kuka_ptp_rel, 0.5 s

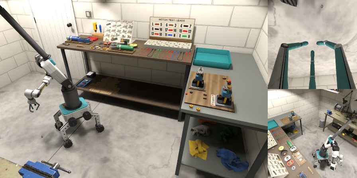R joints 10 39 -39 123 3 -95 62, 399 -294 329, 8 -29 -95, 97 -21 14, 37, tips 0 -25 200, 21 12 200, -21 13 199. Torso joints 76. Base. Camera 319 1747 1658, -47 -70 -54, -82 57 -2

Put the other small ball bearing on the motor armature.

PTP_REL {A1 5.56, A2 -8.16, A3 -5.29, A4 -18.12, A5 2.56, A6 13.24, A7 -3.51}
GRIP(36.4)
